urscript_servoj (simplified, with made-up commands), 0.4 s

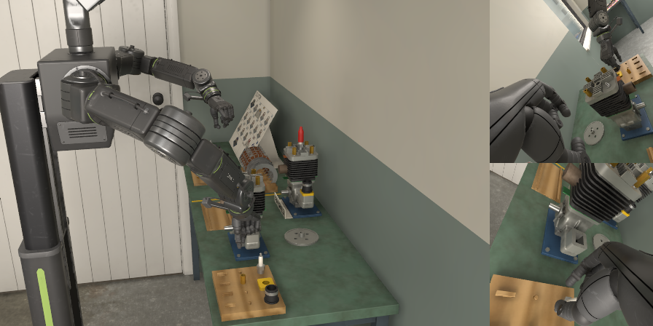R joints 85 56 -128 105 83 -20 -14, 430 -207 122, -6 -9 -99, 46 88 -11, 11, tips 12 23 104, 13 56 105, 6 37 62, -8 34 55, -18 33 50. L joints 78 80 -92 114 129 -38 -61, 447 227 314, 12 -29 -95, -35 88 -31, 18, tips 14 -18 90, 14 -60 91, 5 -36 62, -8 -34 55, -18 -32 50. Torso joints 855. Base. Camera 230 -1392 776, 17 93 -34, 98 -18 -2
right: servoj([1.4874, 0.9687, -2.2424, 1.8349, 1.4542, -0.3455, -0.2441])
right: rq_move(220)
right: set_thumb([0.012, 0.023, 0.104])
right: set_index([0.013, 0.056, 0.105])
right: set_middle([0.006, 0.037, 0.062])
right: set_ring([-0.008, 0.034, 0.055])
right: set_little([-0.018, 0.033, 0.050])
left: servoj([1.3552, 1.3894, -1.6023, 1.9857, 2.2509, -0.6591, -1.0621])
left: rq_move(198)
left: set_thumb([0.014, -0.018, 0.090])
left: set_index([0.014, -0.060, 0.091])
left: set_middle([0.005, -0.036, 0.062])
left: set_ring([-0.008, -0.034, 0.055])
left: set_little([-0.018, -0.032, 0.050])
set_torso([0.855])
set_base([0.000, 0.000, 0.0000])

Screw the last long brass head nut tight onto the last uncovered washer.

right: servoj([1.1986, 1.0177, -1.9451, 1.6052, 2.0934, -0.5516, -1.3217])
right: rq_move(219)
left: servoj([1.3559, 1.3898, -1.6020, 1.9857, 2.2511, -0.6603, -1.0614])
left: rq_move(197)
left: set_middle([0.005, -0.037, 0.062])
left: set_little([-0.017, -0.033, 0.050])
set_base([0.000, 0.000, 0.0002])
